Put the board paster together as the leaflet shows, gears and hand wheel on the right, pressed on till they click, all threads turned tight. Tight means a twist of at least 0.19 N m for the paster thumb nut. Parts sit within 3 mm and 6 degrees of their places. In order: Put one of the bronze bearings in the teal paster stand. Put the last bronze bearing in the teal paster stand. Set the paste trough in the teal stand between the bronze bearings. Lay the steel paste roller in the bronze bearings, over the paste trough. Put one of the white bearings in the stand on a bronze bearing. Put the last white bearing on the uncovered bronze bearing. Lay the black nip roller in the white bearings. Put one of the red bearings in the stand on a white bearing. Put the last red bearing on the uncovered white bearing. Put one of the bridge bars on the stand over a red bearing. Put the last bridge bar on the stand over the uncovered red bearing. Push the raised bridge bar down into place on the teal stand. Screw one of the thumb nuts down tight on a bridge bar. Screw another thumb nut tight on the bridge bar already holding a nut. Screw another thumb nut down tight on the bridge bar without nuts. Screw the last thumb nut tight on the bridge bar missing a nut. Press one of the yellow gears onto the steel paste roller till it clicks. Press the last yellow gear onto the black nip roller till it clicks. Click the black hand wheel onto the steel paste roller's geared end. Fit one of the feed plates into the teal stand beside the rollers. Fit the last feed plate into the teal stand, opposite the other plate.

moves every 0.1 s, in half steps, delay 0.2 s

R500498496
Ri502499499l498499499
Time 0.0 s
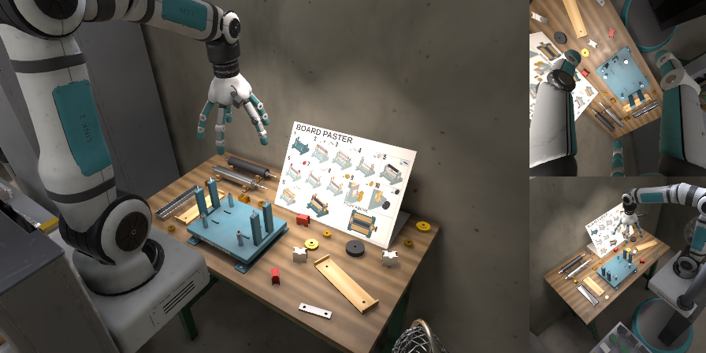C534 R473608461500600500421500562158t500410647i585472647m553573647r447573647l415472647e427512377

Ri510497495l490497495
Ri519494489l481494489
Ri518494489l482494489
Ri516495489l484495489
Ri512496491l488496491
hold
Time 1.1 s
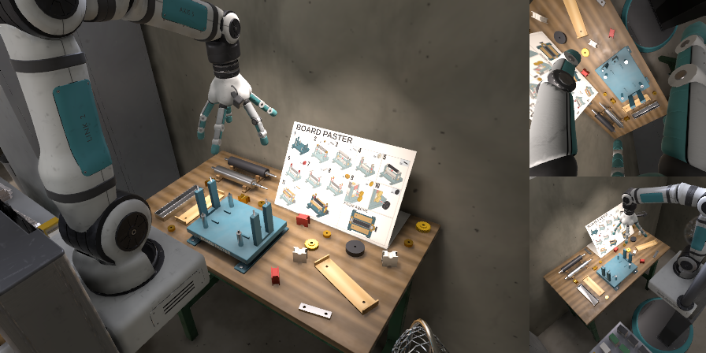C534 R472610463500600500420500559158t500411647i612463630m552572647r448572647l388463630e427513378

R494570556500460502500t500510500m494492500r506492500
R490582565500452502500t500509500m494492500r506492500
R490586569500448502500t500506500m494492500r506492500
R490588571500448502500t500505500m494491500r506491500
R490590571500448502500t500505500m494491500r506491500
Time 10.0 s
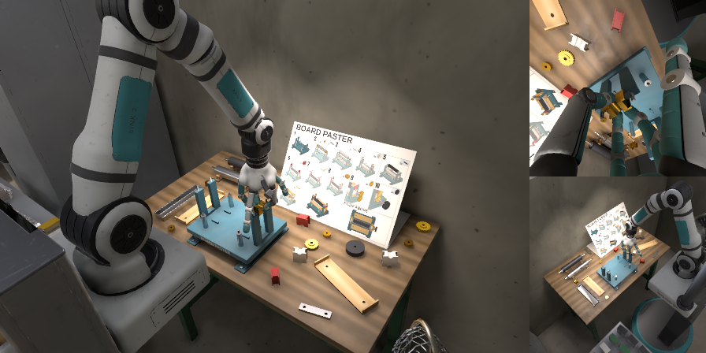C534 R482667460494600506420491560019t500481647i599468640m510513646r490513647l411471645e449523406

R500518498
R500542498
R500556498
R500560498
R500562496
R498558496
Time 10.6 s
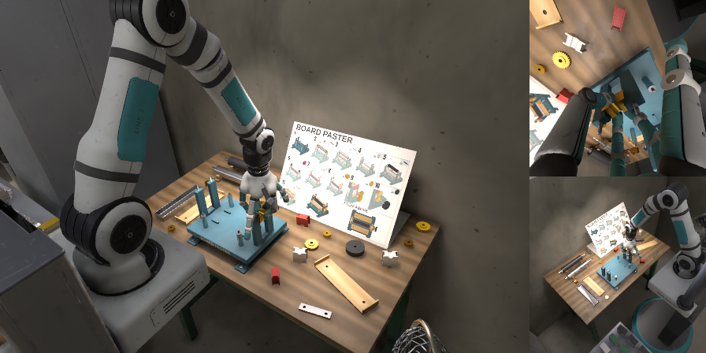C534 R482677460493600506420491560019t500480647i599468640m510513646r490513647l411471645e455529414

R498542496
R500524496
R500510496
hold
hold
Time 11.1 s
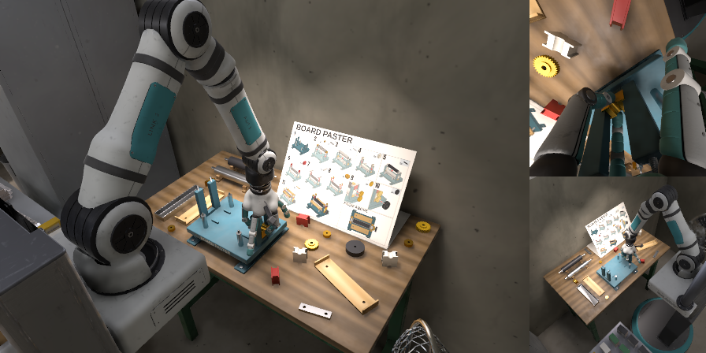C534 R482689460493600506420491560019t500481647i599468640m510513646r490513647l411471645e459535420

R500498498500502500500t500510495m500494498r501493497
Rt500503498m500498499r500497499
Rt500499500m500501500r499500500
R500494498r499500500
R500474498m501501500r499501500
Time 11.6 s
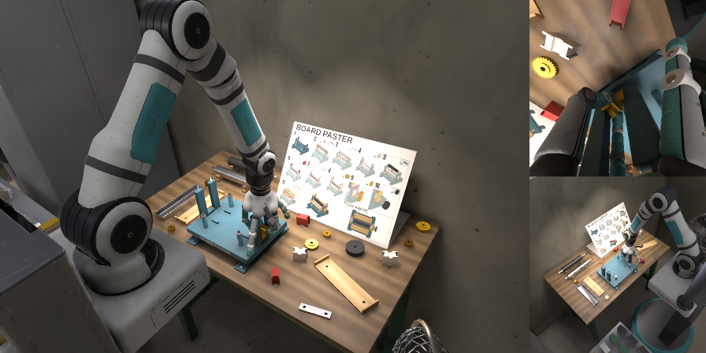C534 R482689460494600506421491561021t500479647i599468640m510514646r490513647l411471645e459535420

R500446498t500499500
R498412500500502500500t500497500i502499498m503503500r498503500l496499498
R495392507500508502500t500494500i507498494m504506500r495507500l487496493
R480398532498532502500t500494499i510497492m505507500r495508499l484495491
R467418559496556502500i510497492l485495490
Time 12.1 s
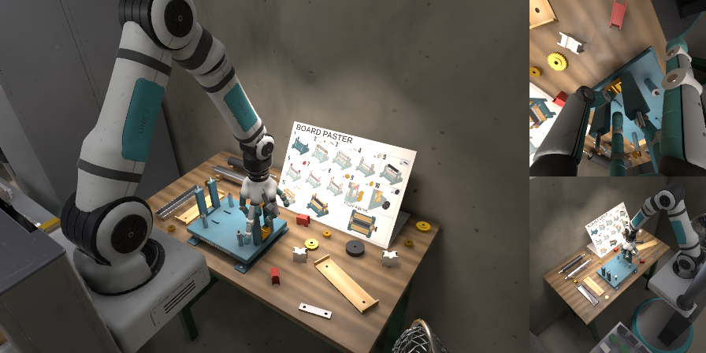C534 R481675461494600506422491562026t500477647i600467640m512516646r488516647l409471644e454529413

R459442572494568503500i507498494l490497492
R457460576494574503500i504498496l493498494
R457468578496576504500i503499497
R455470579496576504500l494498494
R453470579496578504500l497499497
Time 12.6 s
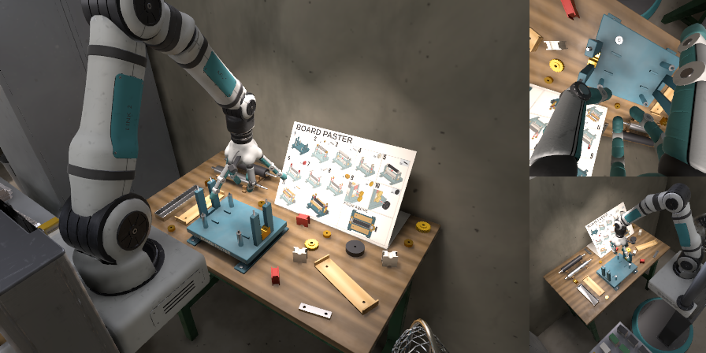C534 R471657479495600504468494595040t500472646i611464630m516522646r484522646l392465633e443523409

R455472579496580502500l498499498
R455478579496580502500l496499496
R452492581498580502500l497499497
R452508583498582502500
R452526585498584502500
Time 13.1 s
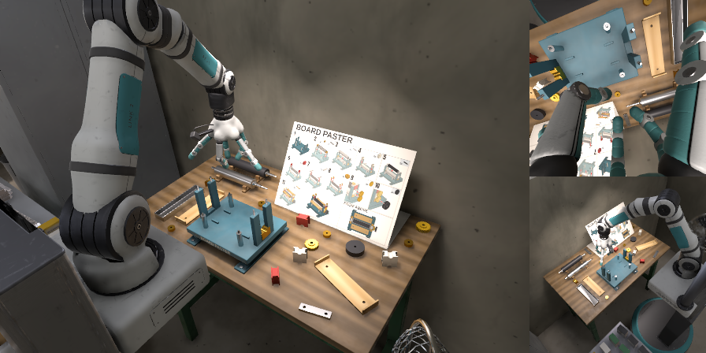C534 R457650504497600503549499587040t500472646i613463629m516522646r484523646l388464630e437529422

R452544587498584500500
R450558585498586500500
R450568587498586500500
R450570587500584500500
R452570585500584500500
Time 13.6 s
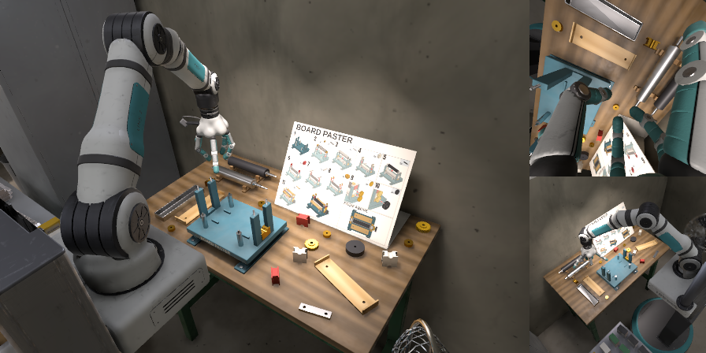C534 R444662526498600501595501532040t500472646i613463629m516522646r484523646l388464630e434542437

R455566579500580500500
R457564574500574498500
R465568560502562498500
R475576545502546500500
R487564525502526500500
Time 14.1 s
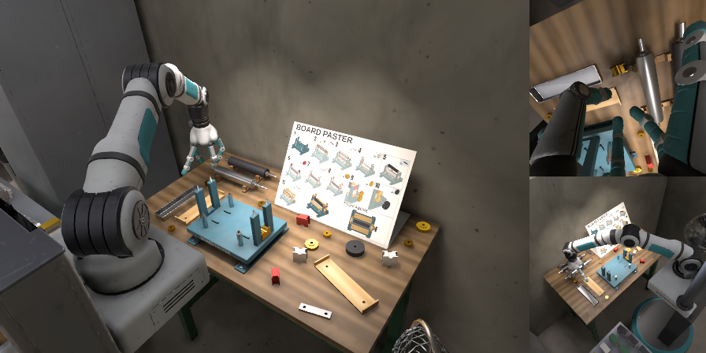C534 R431681549500600499591500459040t500472646i613463629m516522646r484523646l388464630e428572455

R497544506
R502522498
R502510496
R500502498
hold
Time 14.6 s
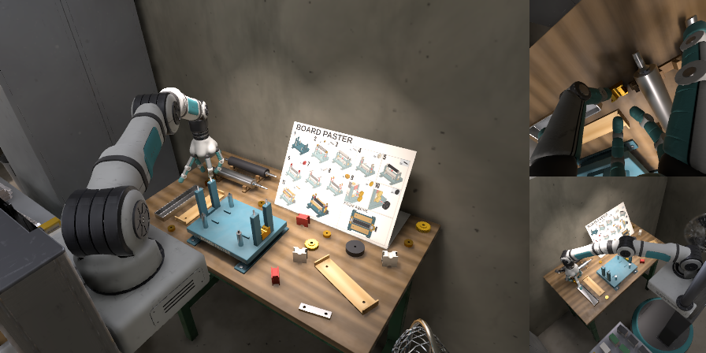C534 R429695554500600500583500444040t500472646i613463629m516522646r484523646l388464630e426592460

hold
hold
R500512496
R498530498
R498538498
R498536498
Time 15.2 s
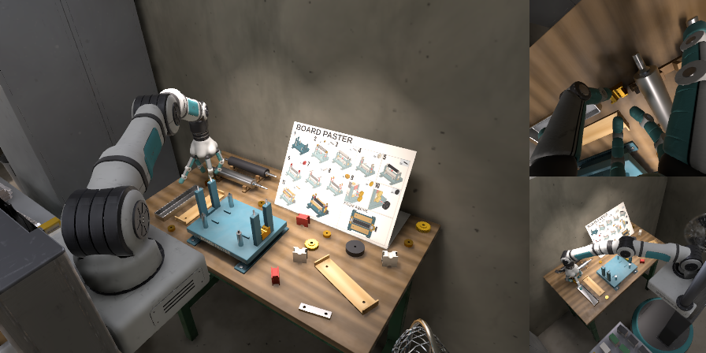C534 R428697554500600500583500444040t500472646i613463629m516522646r484523646l388464630e426595460

R500526496
R500516496
R500506496
hold
R500496496
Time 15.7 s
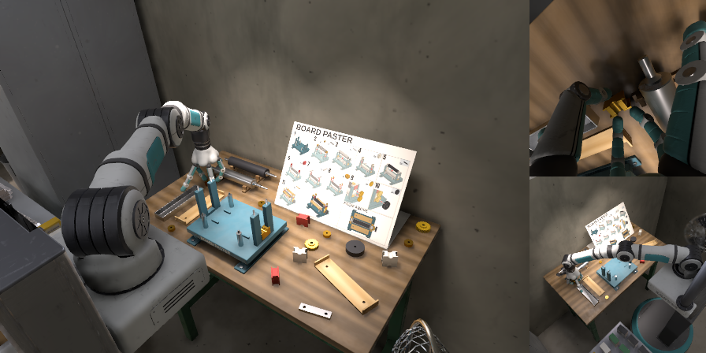C534 R428705554500600500583500444040t500472646i613463629m516522646r484523646l388464630e426601460

hold
Rt500501500m499499500r500499500
Rt500504500m497496500r502497500
R500496496500502500500
Rt500504500m497496500r502497500
Rt500504500m497496500r503497500
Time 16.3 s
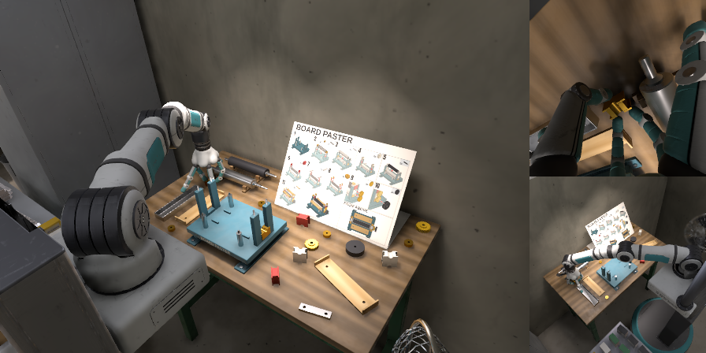C534 R428705554500600500583500444034t500475646i613463629m514520647r485521646l388464630e426602460

Rt500504500m497496500r502497500
Rt500504500m497496500r503496500
Rt500504500m497496500r502496500
R500498496500498500500t500504500m497496499r503496500
Rt500499500m500500499r501498500
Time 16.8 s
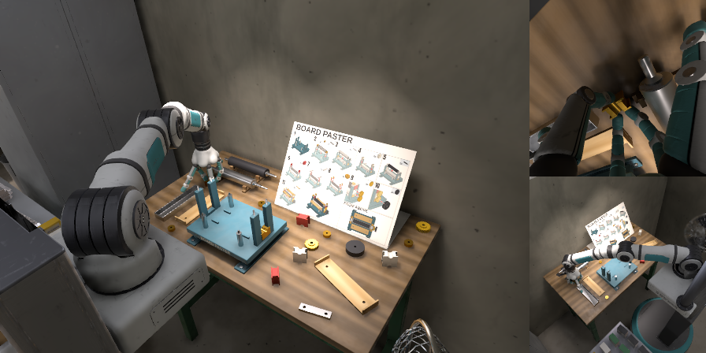C534 R428705554500600500583500444024t500480647i613463629m511515647r488516647l388464630e426602460

Rt500504498i499500501m498496498r502497498l499500499
Rt500508495i496501504m496493496r504495496l502500502
R500492498t500512494i494502505m494491495r505493495l505502505
R500472498i494502505l507502506
R501448494t500510495i494502505r503493497l507502506
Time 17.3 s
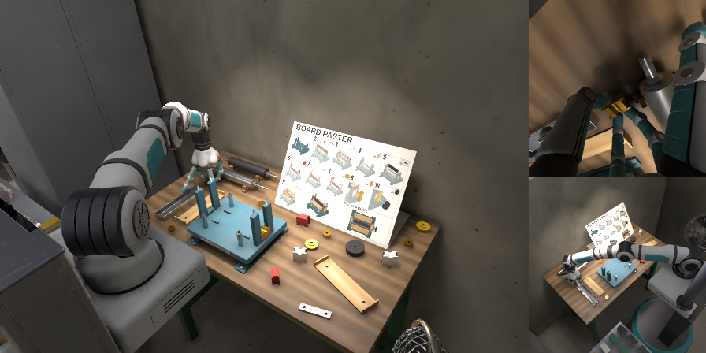C534 R428705554500600500583500445020t500481646i611464631m510514646r490515646l390464632e426602460

R503438476i494502505m496491495l505502504
R505438456500502500500i494502504l504501503
R508438447i494502504
R509438437500502500500i494502504
R511438425500504500500i493502504
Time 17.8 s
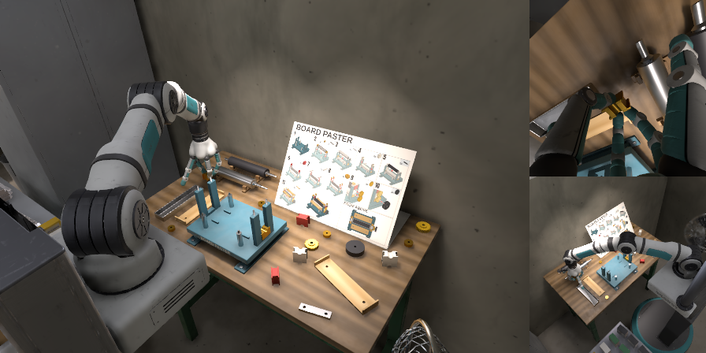C534 R429690547500600500583500444020t500481646i600467639m509514646r490515646l399467639e427578457

R514434413i493502504m497491496l501500501
R515428405498504500500
R515426401i495502503r502493497
R516426399498504500500
R516426399
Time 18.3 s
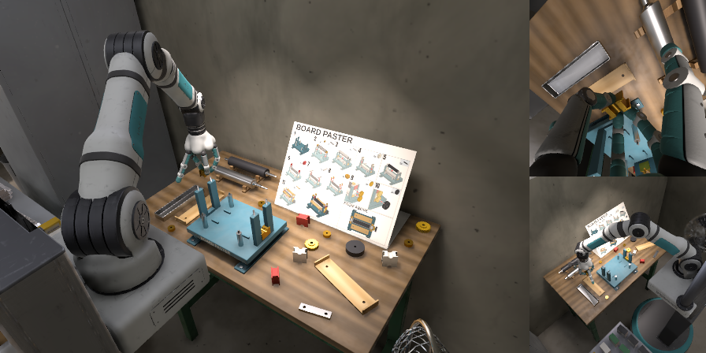C534 R433674526500600501581500441020t500481646i593470644m510514647r490514646l401467640e428553446

R516424399498504500500
R515444407
R513482419498502502500
R508512445498502502500
R503524474498502500500m497490495r501493496
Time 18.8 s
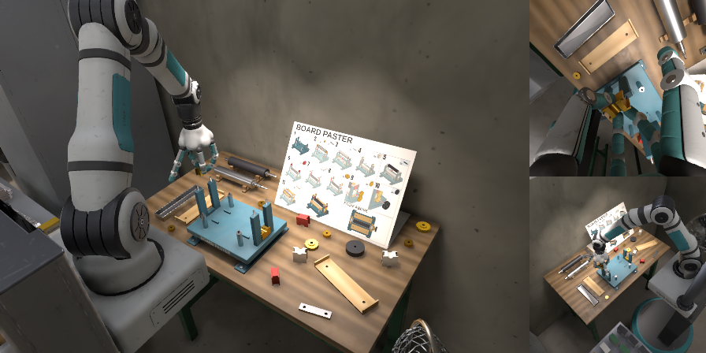C534 R437657500500600501579501439020t500481646i589471645m510514647r490514646l401467640e429529423

R501522494
R500514498
R500504498
hold
hold
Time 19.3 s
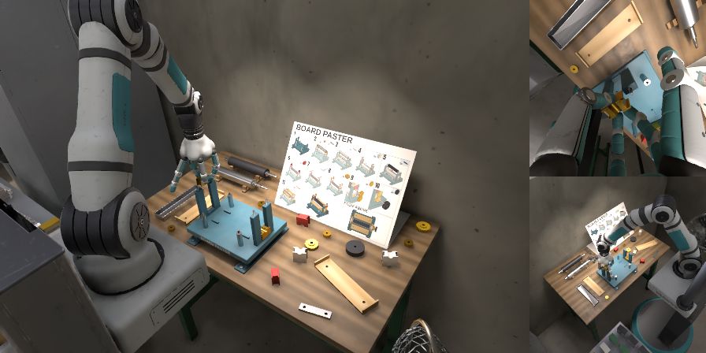C534 R437663495500600500578500438020t500481646i589471645m510514646r490514645l401467640e430528422

R500504498502500498500
R502512500504502498500t500511494m498490495r501493497
R500514498
R500512498
R500510498
R500508498
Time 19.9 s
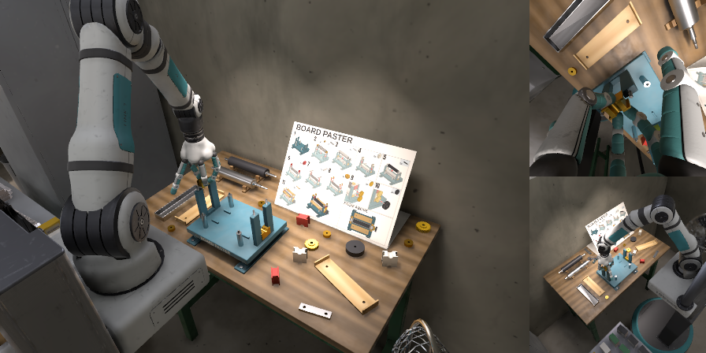C534 R438666495501600502578501437020t500481646i589471645m510513646r490514645l401467640e430530424

hold
hold
hold
R500518496m499490495
R500540496
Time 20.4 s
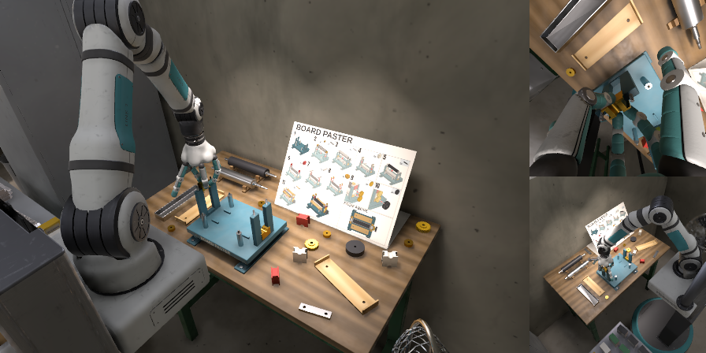C534 R438667496501600501578500437020t500481646i589471645m510513646r490514645l401467640e430530425

R500556498
R500560498
R500562498
R500558496m499490496r500493498
R500542496
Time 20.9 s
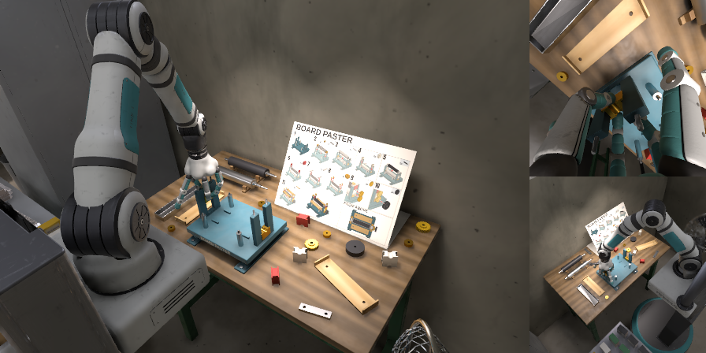C534 R438683495501600501578500437020t500481646i589471645m510513646r490514645l401467640e431538434

R500524498
R500508498
hold
hold
R500498498t500506498m500495498r500497499
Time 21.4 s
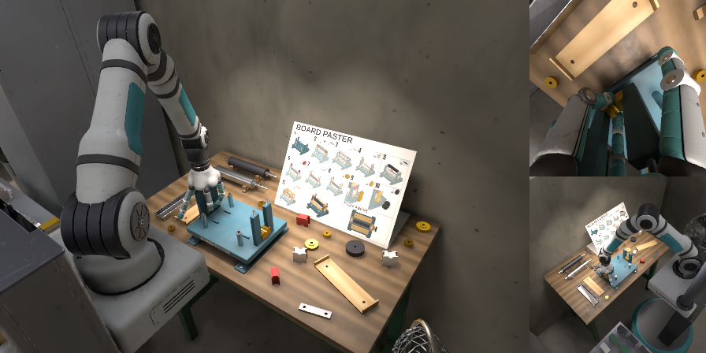C534 R438690495501600501578501437020t500481646i589471645m510513646r490514646l401467640e431542438

R500498498500502498500t500501500m499500500r500499500
Rt500499500m500501500r500501500
R500494498500500500500m501501500r499501500
R500472496t500499499
R500444496m502500499r499501499
R500416496t500495500i504499498m504504500r497504500l498499498
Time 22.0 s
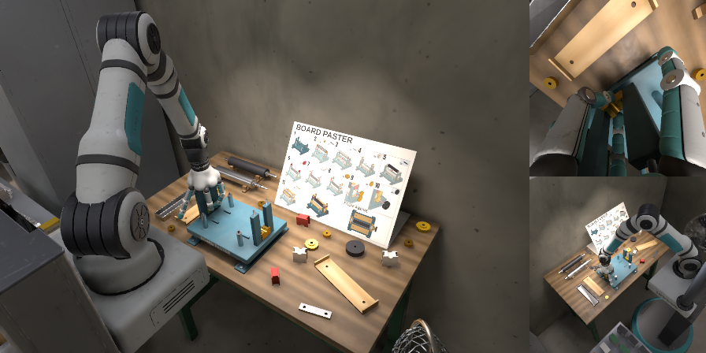C534 R438689495501600501577500437023t500480646i589471645m510515647r489516646l401467640e431541436

R500404496t500494500i513496492m505507500r496506500l493498494
R500422498i513496492l492498494
R500450498i513496491r497503500l490497492
R500476498i512496491l493498494
R500492498i510497492l495498496
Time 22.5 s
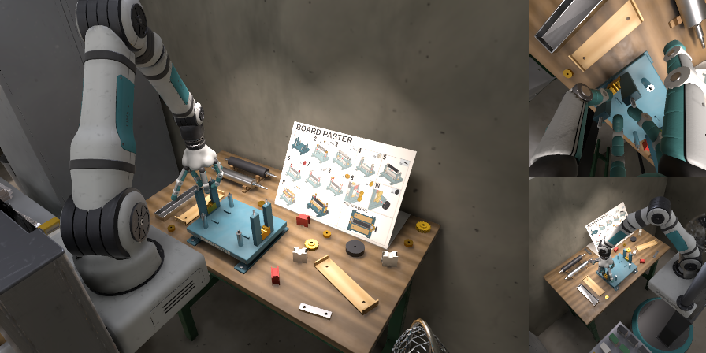C534 R438668495501600502577500437036t500473646i601467639m515521646r486521646l394465635e430530425

Rl497499497
Ri503499497
Rt500500501r500501501
Rt500491503i497501502m505507503r495508503l502501501
Rt500472506i488503509m517524506r483524506l509503507
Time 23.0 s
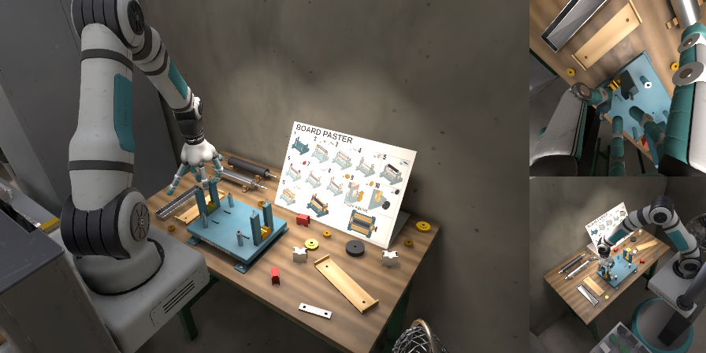C534 R438667495501600501577500437038t500473646i612464630m516522646r484522646l390464632e430530424

Rt500455504i480506514m529540503r471540503l517506511
Rt500451497i478507513m530542497r469542497l519506510
Rt500466495i484505509m521529494
Rt500480495m511515495
hold
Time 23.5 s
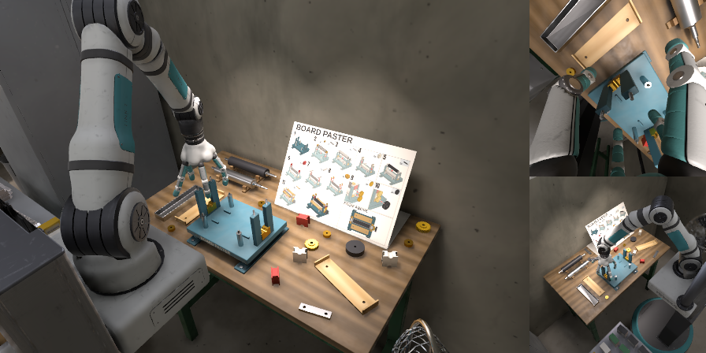C534 R438667495501600501577500437141t500422650i591470644m546563650r454564650l411471647e430530424

hold
R496476502t500506499i498501500m500499499r500500499l502501500
R487456509t500511500i495502500m497496500r503496500l505502500
R460462532t500512500i492503500m495494500r505494500l508503500
R435482557500498502500t500510500i491503500m494492500r506492500l509503500
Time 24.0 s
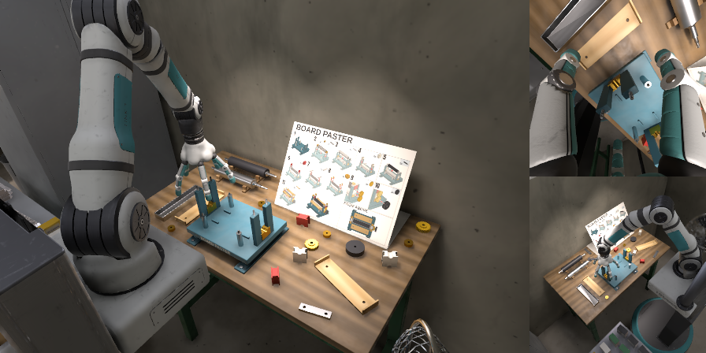C534 R437663496501600501577500437158t500413647i585472647m552571647r448571647l416473647e429528422

R424510568t500507500i490503500m494492500r506492500l509503500
R424534568t500505500i490503500m494492500r506492500l510503500
R429556560500500500500t500504500i490503500m494492500r506491500l510503500
R436570553t500504500i489503500m494491500r506491500l511503500
R442580548500500502500t500505500i489504500m494491500r506491500l511503500
